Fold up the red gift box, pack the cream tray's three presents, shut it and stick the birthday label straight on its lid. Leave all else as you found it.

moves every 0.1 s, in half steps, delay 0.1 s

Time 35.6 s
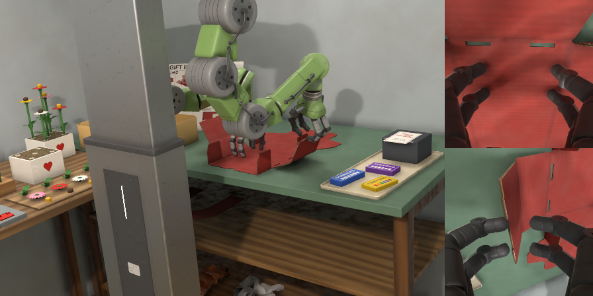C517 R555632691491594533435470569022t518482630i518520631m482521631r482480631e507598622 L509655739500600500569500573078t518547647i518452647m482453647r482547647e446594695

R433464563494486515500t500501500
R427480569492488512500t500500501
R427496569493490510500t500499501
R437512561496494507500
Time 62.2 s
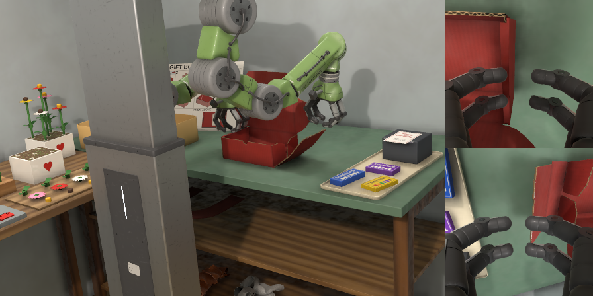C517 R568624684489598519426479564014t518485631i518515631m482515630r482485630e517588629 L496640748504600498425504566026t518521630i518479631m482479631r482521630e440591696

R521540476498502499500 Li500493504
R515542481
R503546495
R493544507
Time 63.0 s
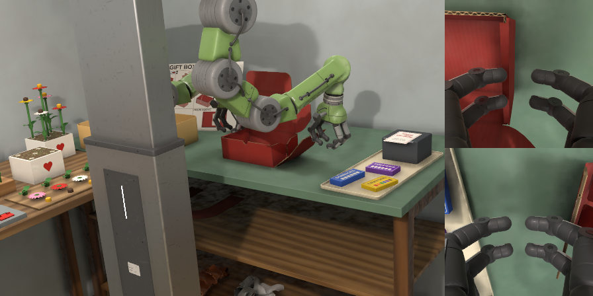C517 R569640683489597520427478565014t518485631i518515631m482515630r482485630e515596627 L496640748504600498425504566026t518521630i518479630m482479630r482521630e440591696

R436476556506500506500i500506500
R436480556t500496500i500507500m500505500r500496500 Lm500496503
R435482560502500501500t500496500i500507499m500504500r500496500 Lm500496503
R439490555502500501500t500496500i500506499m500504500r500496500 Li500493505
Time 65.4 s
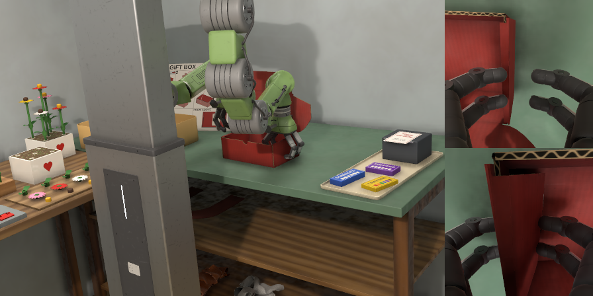C517 R538656710500600505426496567036t518477630i518529631m482528631r482478630e509600636 L496640748504600498425504566026t518521630i518479631m482479631r482521630e440591696

R504502498r500505500 Lm500497502
R505504496t500502500r500505500
R505504496t500502500r500505500
Rr500505500 Li500492504
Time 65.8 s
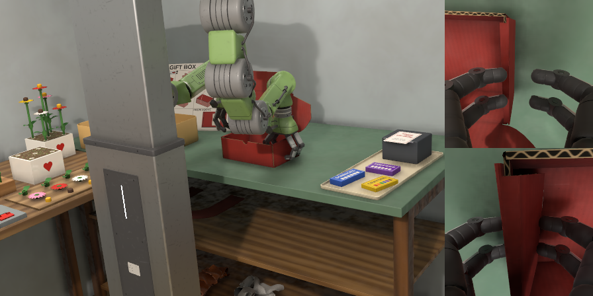C517 R539656710500600505426496567035t518479630i518529630m482529631r482483630e509600636 L496640748504600498425504566026t518521630i518479631m482479631r482521630e440591696

R502504497t500502500r500505500
R505504496t500502500r500501500
R505504496r500499500 Lm500498502
Rt500502500m500499500 L499504497
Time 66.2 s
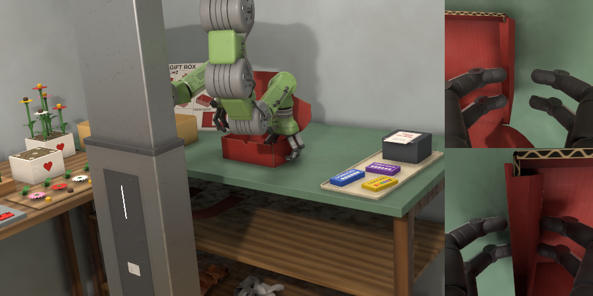C517 R539657709500600506426496567033t518481630i518530630m482529631r482487631e509600636 L496640748504600498425504566026t518521630i518478631m482478631r482521630e441591696

R502506497t500502500i500499500m500499500 L499490497501502503500i500493505
R506506494i500500501 L503484495
R512502493500498500500t500502500i500500501 L507488490500498500500i500500501m500501499
R519500489500494500500i500500501 L512494482500494500500i500505496m500502498
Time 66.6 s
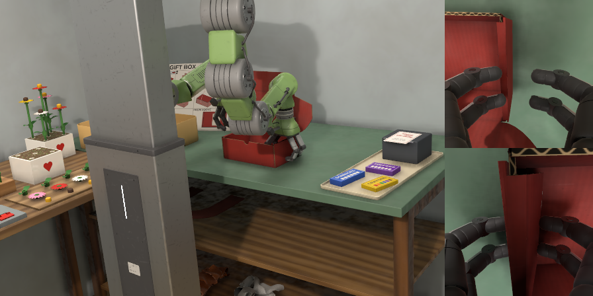C517 R540658709500600505426496567031t518483630i518530630m482529631r482486631e509601635 L496639748503600498426504567032t518521630i518472635m482477633r482521630e441590696

R529500486500492500500i500500499 L520498475500492500500i500507495
R531500487500492500500t500498500i500500499 L521498476500492500500
R526500491500494500500t500500498i500492497m500493498r500507497 L516500480500494500500
R516500494i500493498r500506497 L509500487m500501500
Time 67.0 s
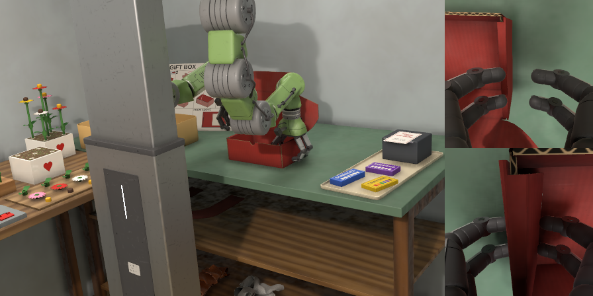C517 R546658707499600505422496563030t518484630i518530631m482529631r482486631e510600635 L500638744503600498422504563027t518521630i518478631m482478631r482521630e442591695

Rt500502498i500491497m500492497r500508496 L502500494
R500496500t500499500i500496499m500495499r500505498
R498496499
R498496499i500498500m500497500
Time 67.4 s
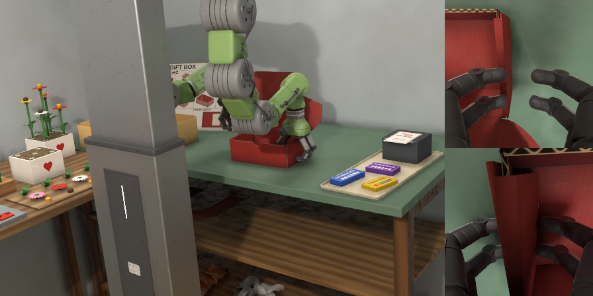C517 R548658706499600505422496562026t518484629i518526629m482527630r482486630e511600635 L501638742503600498422504562026t518520630i518479630m482479631r482521630e442591695

R498496499m500497499r500504498
R498478499497498501500i500499499m500498499
R498444499496498502500t500496502i500495501m500494501r500492500
R500418500495500504500i500494501m500493501r500490500
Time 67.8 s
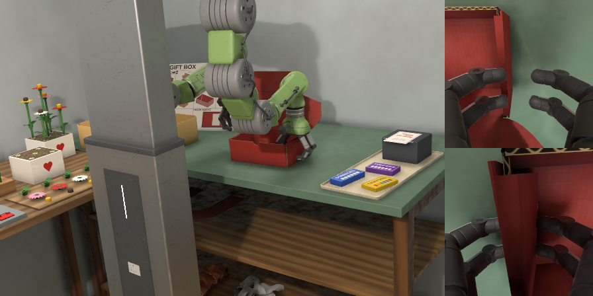C517 R548655706499600504421496562027t518483629i518526630m482527630r482486630e511599636 L501638742503600497422504562026t518520630i518479630m482479631r482521630e442591695

R498404499i500493501m500492500r500490500
R503422495t500499500i500496500m500493499r500493500
R509464490r500499500
R515496486r500502500
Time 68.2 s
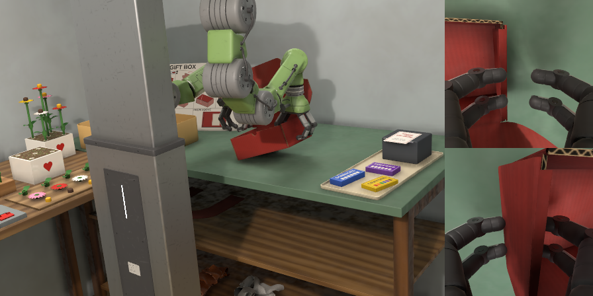C517 R548638706497600503422496562027t518478631i518521632m482521631r482476630e513594639 L501638742503600497422504562026t518520630i518479630m482479631r482521630e442591695

R516508487
R511508491t500502499i500498499m500498499
Rm500499499r500502500
Rt500502499r500503500
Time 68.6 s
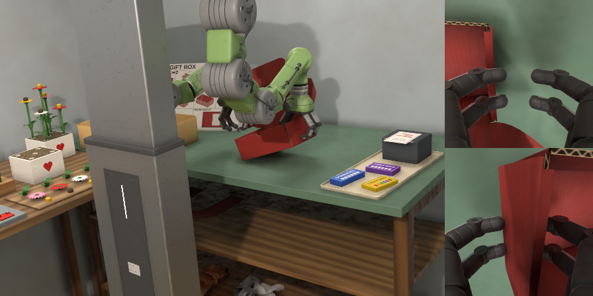C517 R551638703497600502421496562027t518478631i518521631m482519631r482477631e514594638 L501638742503600497422504562026t518520630i518479630m482479631r482521630e442591695

Rt500502499i500499499
Rm500500499
Ri500499498r500503499
hold
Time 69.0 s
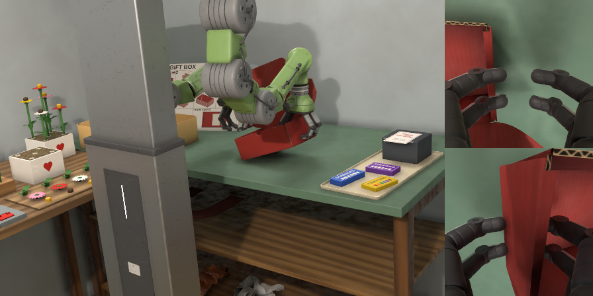C517 R551638703497600502422496562026t518479630i518521631m482520631r482478631e514594638 L501638742503600497422504562026t518520630i518479630m482479631r482521630e442591695

R498498496m500500499 L499498497
Rt500501500
hold
hold
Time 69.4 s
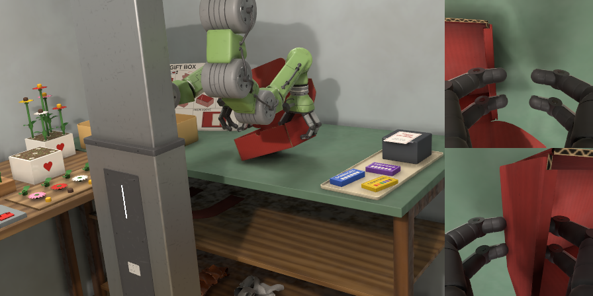C517 R551638703497600502422496562026t518480630i518521630m482521630r482479631e514594638 L501638742503600497422504562026t518520630i518479630m482479631r482521630e442591695

R501504496500502500500t500502500i500497499m500497499r500504499 L507498493
R504512493500504500500t500504499i500494498m500494498r500507498 L516500487
R508524491t500506498i500490496m500490496r500510496 L520500485
R511534488t500508496i500487494m500487494r500512494 L521498483
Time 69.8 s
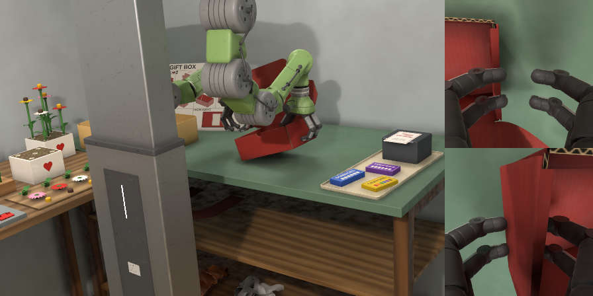C517 R552640702497600502423496563024t518480630i518520630m482520630r482480631e514594637 L504638740503600497422504562026t518520630i518479630m482479631r482521630e443591695

R512540486 L521498483501502498500
R512544486t500508495i500488494m500488494r500513493 L520500485
R509542490t500509495 L520500485500502500500
R506538492t500510494i500487493m500486493r500515491 L517500485
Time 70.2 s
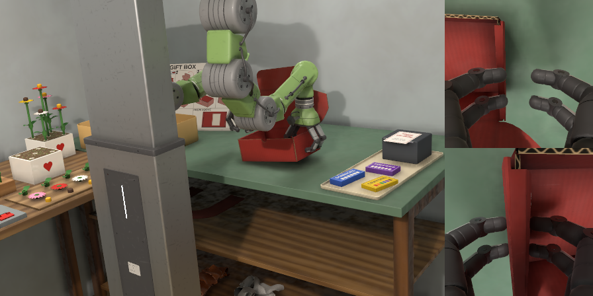C517 R555650699497600502423496563021t518481630i518518629m482518629r482481630e513597636 L509638737503600498422504563026t518520630i518479630m482479631r482521630e445591694

R504528493i500486494r500516491 L510504492
R504518493t500513491i500484492m500483492r500519488 L502510497
R504514493t500516489i500481490m500480490r500524484 L498512499
R503510495i500482491 L498512499
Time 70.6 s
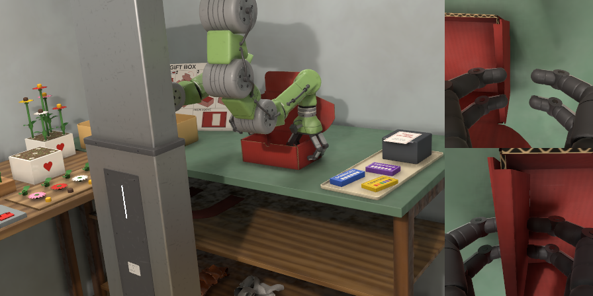C517 R556655698496600502423496563017t518482630i518515627m482515627r482482630e513599635 L511640736503600498422504563026t518520630i518479630m482479631r482521630e446591694

R501508496i500485493m500485493 L498510499
R498508499t500513493i500485495m500485495r500521487 L498514499
R498510499 Lm500498501
R498512499 L496514499i500498502m500497502
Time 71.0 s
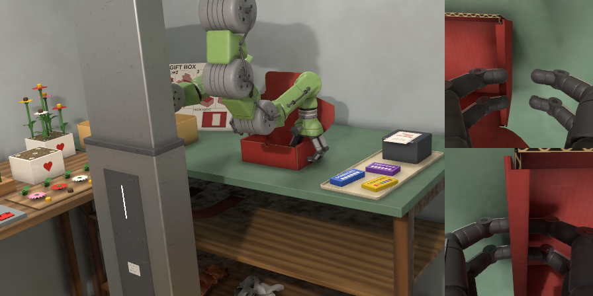C517 R557657698497600503423496563006t519488627i518510625m482510625r482488628e513600634 L511641736504600498423504563024t518520630i518480628m482481629r482521630e446592694

R498518499i500484493m500484493 Li500498503m500496503
R498520499 L497514501i500498504
Ri500482490m500482490 Li500498504
Lm500495504
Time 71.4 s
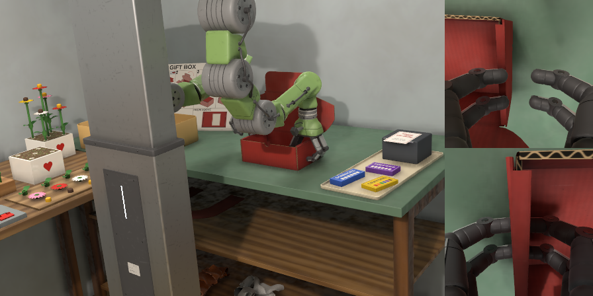C517 R557657698498600503423496563005t519489627i518510626m482510627r482488628e513600634 L511641736504600498422505563024t518520630i518480628m482481629r482521630e446592695

Li500497505m500495504
hold
Li500497505m500495504
Li500497505m500494504
Rt500509496i500486493m500486493r500516491 Lm500494504
R498516499t500503499i500495498m500495498r500506498 Lm500494504
R497512498t500499500i500500501m500500501r500500501 Li500497505m500494504
R498508496i500501500m500501500r500499500
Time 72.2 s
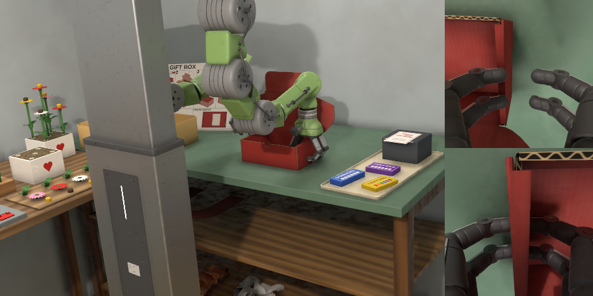C517 R557657698498600503423497563005t519489627i518510626m482510626r482488628e513600634 L511641736504600497422505563025t518520630i518479630m482480630r482521630e446592695

R498504496t500498500i500502501m500502501r500498500
R498500499t500497500i500503500m500503500r500497500 Li500496505m500493504
R498498499t500493501i500506501m500506501r500494500 L496518499
R500498500t500491502i500511502m500511502r500491501
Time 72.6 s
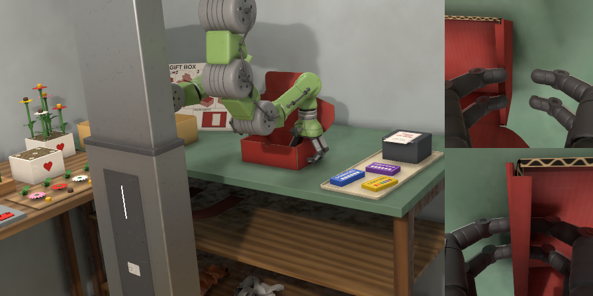C517 R556657697497600502423496563010t519487627i518512627m482512627r482486629e513600634 L511641736504600497423505563025t518520630i518479630m482480630r482521630e446592695

Rt500492503i500510503m500510503r500492502 Lm500493504
Rt500495502 Li500496505
Rr500497501
Rm500502501 Lm500492504
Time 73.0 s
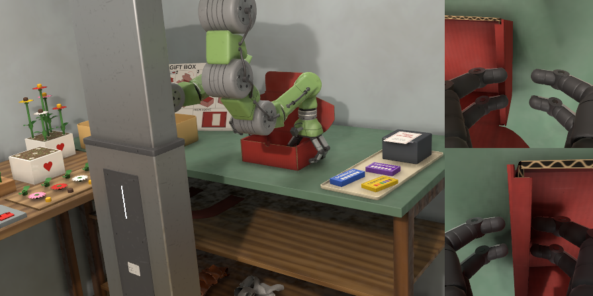C517 R556657697497600502423496563029t519477630i518522630m482522630r482478630e513600634 L511641736504600497423505563025t518520630i518479630m482480630r482521630e446592695

hold
Rr500499500 Li500495505
R501502503
hold
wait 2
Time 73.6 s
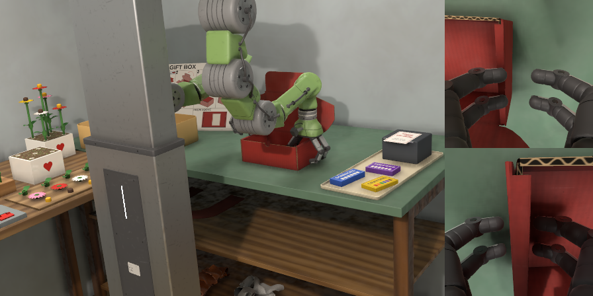C517 R556657697497600502423496563031t519476630i518523630m482524631r482476630e513600634 L511641736504600497423505563026t518520630i518479630m482479630r482521630e446592695

R500462500500502500500e500484500 Lm500492504e499508497
R500424500m500499500r500501500 Li500495506m500492505
R500406500500502500500
R501410498t500502500i500498500m500497500r500503500
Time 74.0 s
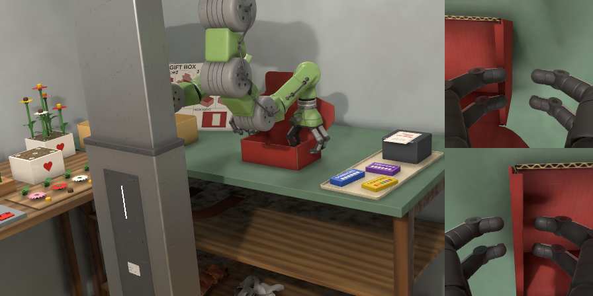C517 R556646697498600503423496564031t519476630i518523630m482523631r482476630e513597634 L511641736504600497423505563026t518521630i518479630m482479631r482521630e446592695

R508444496m500498499r500502499
R514484490t500505498i500493497m500493497r500507497
R516506487t499500500i500499500m500499500r500501500 Li500495505
R515512488t500502500i500496499m500495499r500505499
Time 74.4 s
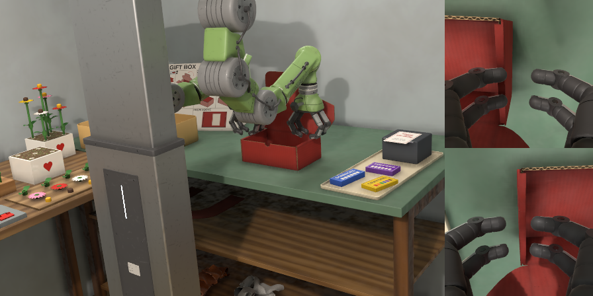C517 R558637696498600503424496564024t519480629i518520629m482519629r482481629e515593635 L511640736505600497423505563026t518521630i518479631m482479631r482521630e446592695

R509508494t500499501i500502502m500502502r500498502 Lm500493504
Rm500502501
hold
hold
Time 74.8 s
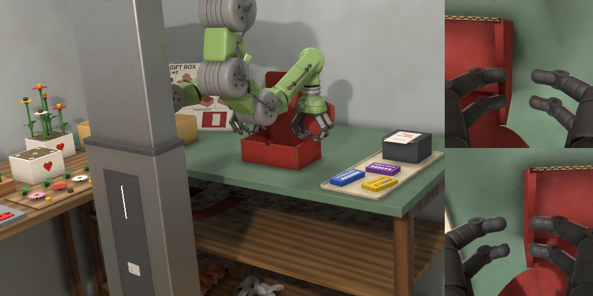C517 R560638694497600502424496564025t519479630i518520630m482520630r482480630e515593635 L511640736505600497423505563026t518521630i518479631m482479631r482521630e446592695

R502512501
R503522499 Lm500493503
R501520498 Li500495504
R501514498
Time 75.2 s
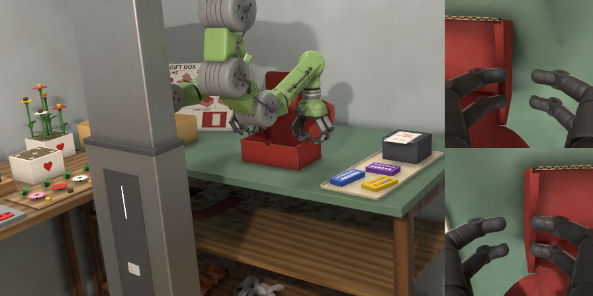C517 R560640694497600503424496564025t519479630i518520630m482520630r482480631e515594635 L511640736505600497423505563026t518521630i518479631m482479631r482521630e446592695

R501518498
R501520498i500501502
R502520497m500502503 Lm500494503
Ri500502504 L499518497
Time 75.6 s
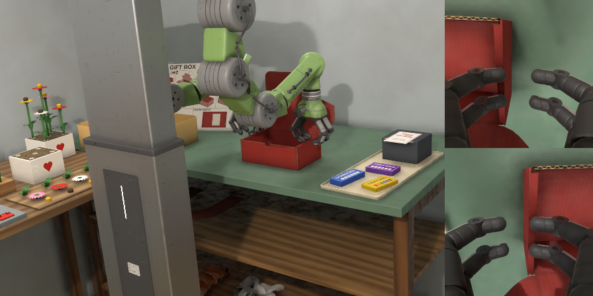C517 R560641695497600503423496564025t519479630i518520628m482520628r482480631e515595634 L511640736505600497422505563026t518521630i518478631m482478631r482521630e446592695

R502512497 L502516497502502504500m500495503
R502508497i500503505m500503504 L503512495502504504500
R502508497m500503504 Lm500495503
Ri500503504 L502512497
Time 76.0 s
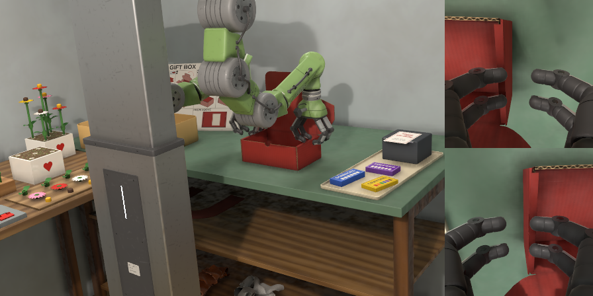C517 R560641694497600503424496564025t519479630i518520629m482520630r482480631e515595634 L511640736504600498423505564025t518521630i518479631m482478631r482521630e446592695

R501510498i500503504 Lm500495503
Rm500503503
R501506496t500498501i500505504m500505503r500498500 L498508499t500501500i500493504
R498480482504500498500 L486486503501500498500
R492454466511500495500t500498500i500506503m500506502r500497500 L470466509502500497500t500503500i500491503m500493502r500503500
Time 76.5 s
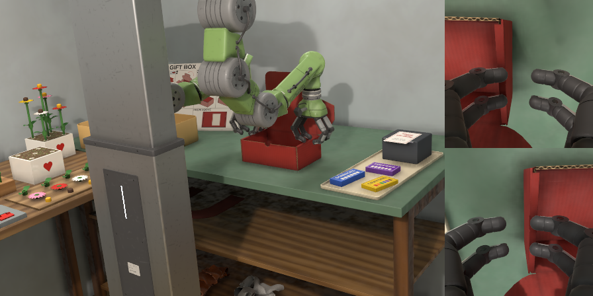C517 R560640694497600503423496564026t519479630i518521631m482521631r482479631e515594634 L511640736504600498424504564025t518521630i518479631m482478631r482521630e446592695

R486438445514500493500t500493500i500508499m500507499r500493500 L447456515505500496500t500503500i500496499m500498499
R483444433512500493500t500492501i500506497m500506498r500492500 L426460520506500494500i500501497m500501497
R487466455507500497500t500493501 L413472528504500493500t500504500i500500496m500500497r500505500
R494490484t500497500 L409482535503500495500t500504500i500500498m500499498
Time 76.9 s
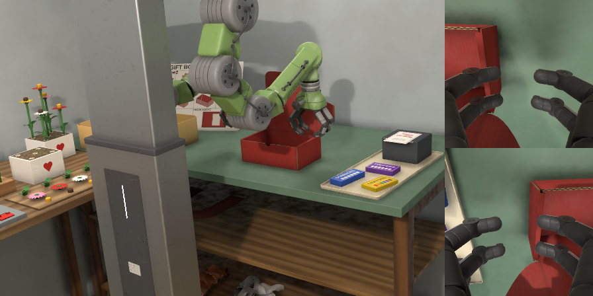C517 R558630684501599512423493564041t519472631i518529633m482529632r482473631e507594624 L501633739508600500424506564035t518524630i518472633m482473632r482524630e439591692

L409486538505500496500t500506500i500496499m500495499r500506500
R503502502t500500499m500500499 L416488535505500496500m500496500
L446492519
L481496504
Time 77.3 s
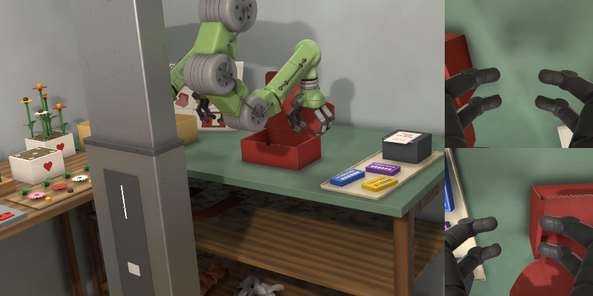C517 R558628682501599513423493564045t519469631i518531631m482531631r482470631e507593623 L481629747513599503424508565043t518529630i518471631m482471630r482529630e430591687

hold
hold
hold
hold
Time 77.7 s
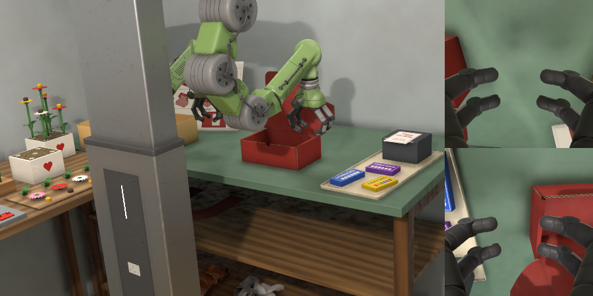C517 R558628682501599513423493564045t519469630i518531631m482530630r482470631e507593623 L479628748512599504424507565045t518531630i518470631m482470630r482530630e429591686

R498500499
R498500496 L498500499
hold
hold
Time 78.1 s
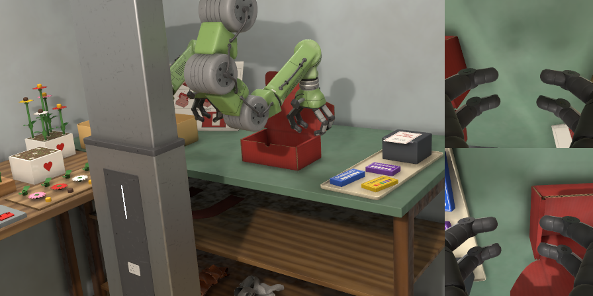C517 R558628682501599513423493564045t519469630i518531631m482530630r482470631e506593623 L479628748512599504424507565045t518531630i518470631m482470630r482530630e429591686

R498500499
hold
Lt500502502i500498502m500498502r500502502
Lt500510510i500489510m500489510r500511510
Lt500521515i500473516m500473516r500527516
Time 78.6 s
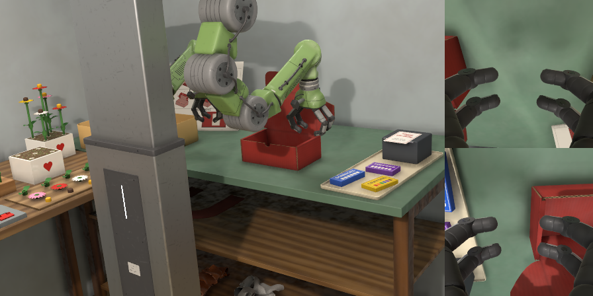C517 R558628682501599513423493564045t519469630i518531631m482530630r482470631e506593623 L479628748512599504424507565047t518532631i518469632m482469631r482531631e429591686

Lt500537514i500467514m500467514r500533514
Li500472507m500472507r500528507
Lt500520501i500481501m500482501r500518501
Lt500509499m500490500r500510500
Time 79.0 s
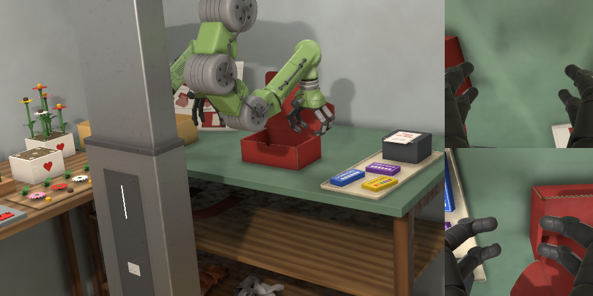C517 R558628682501599513423493564045t519469630i518531631m482530630r482470631e506593623 L479628748512599504424507565119t518568648i518433647m482434647r482566647e429591686

hold
Lm500498500
Rt500499502i500501502m500501502r500498502
Rt500491509i500509509m500510509r500490509
Rt500480515i500525516m500525516r500475516
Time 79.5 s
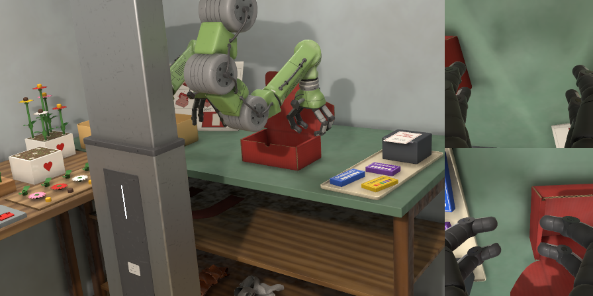C517 R558628682501599513423493564047t519469632i518532632m482531631r482469632e506593623 L479628748512599504424507565126t518574647i518426647m482426647r482574647e429591686

Rt500465514i500537514m500537514r500463514
Rt500467508i500533507m500533508r500467507
Rt500477501i500520500m500520501
Rt500490499r500492499
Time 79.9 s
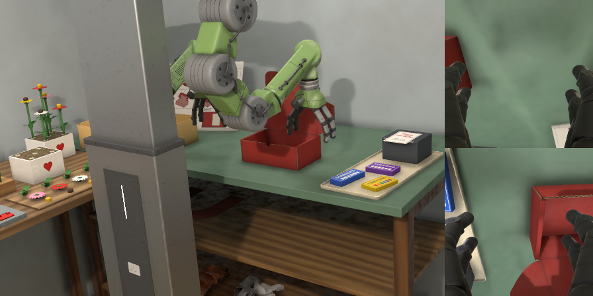C517 R558628682501599513423493564122t519432648i518570647m482570647r482430647e506593623 L479628748512599504424507565126t518574647i518426647m482426647r482574647e429591686

hold
Ri500501500m500501500
R498494499 L498494499
R498482499e498478499 L498482499e498472499
R498468499e498462499 L498468499e498456499
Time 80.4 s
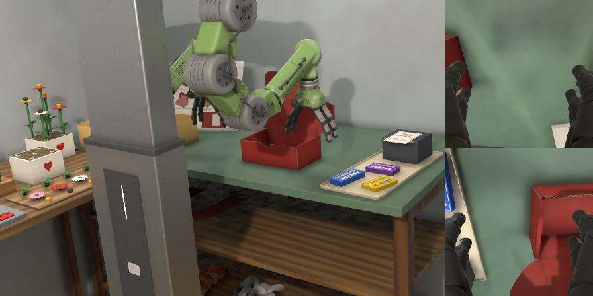C517 R558628682501599513423493564126t519426647i518574646m482574647r482426646e506593623 L479628748512599504424507565126t518574647i518426647m482426647r482574647e429591686

R498458499e500454500 L498458499e500452500
R499456497e501458503 L498458499e501458503
R499462497e502480501 L498464499e500464500
R500480500 L499478497e500480500
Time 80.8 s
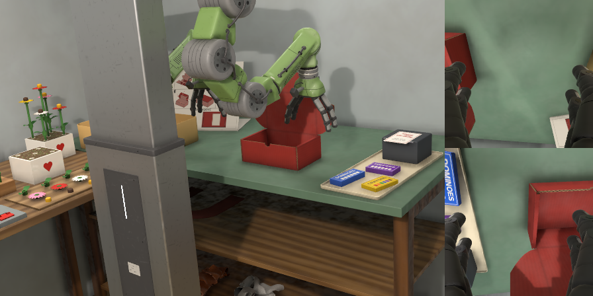C517 R558619682501599513423493564126t519426647i518574647m482574647r482426646e506584622 L479619748512599504424507565126t518574647i518426647m482426647r482574647e429581686

Re498484499
Re497484498 Le501500503
L498500499
hold
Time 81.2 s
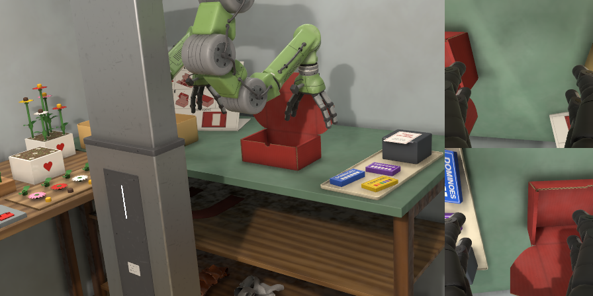C517 R558618682501599513423493564126t519426647i518574647m482574647r482426646e506581623 L479617748512599504424507565126t518574647i518426647m482426647r482574647e429578686

hold
L498498499 B501495500
B504483500
R502498497 B506470500
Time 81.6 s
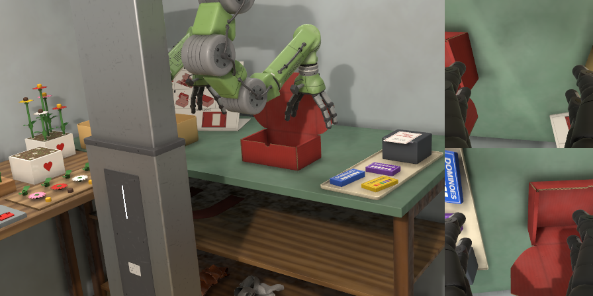C517 R558617682502599513423493564126t519426647i518574647m482574647r482426646e507582622 L480617748513599504424507565126t518574647i518426647m482426647r482574647e429579686

B507464500
B507468500
B505480500
hold
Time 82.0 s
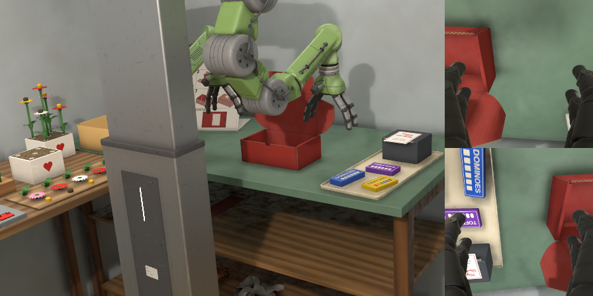C517 R573618674501599513423492564126t519426647i518574647m482574647r482426646e519582616 L495617740512599504424506565126t518574647i518426647m482426647r482574647e442579679

hold
hold
hold
hold
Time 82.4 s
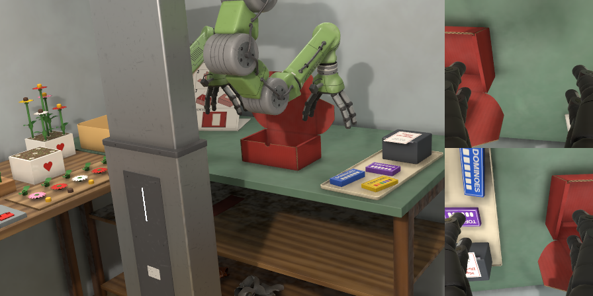C517 R570617675502599512423493564126t519426647i518574647m482574647r482426646e520581615 L492617742513599503424508565126t518574647i518426647m482426647r482574647e443579678

hold
hold
hold
hold
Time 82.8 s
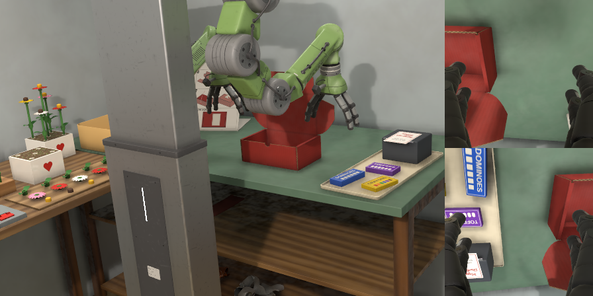C517 R573617674501599513423492564126t519426647i518574647m482574647r482426646e521582615 L494617740512599504424507565126t518574647i518426647m482426647r482574647e443579679

hold
R543520486496504499500t500505500i500495500m500495500r500506500 L491512503t500494500i500505500m500505500r500495500
R595542467490508500500 L488526507t500489500i500511500m500511500r500489500
R613550461489510502500t500505500i500495500 L490530508t500489500i500511500m500511500
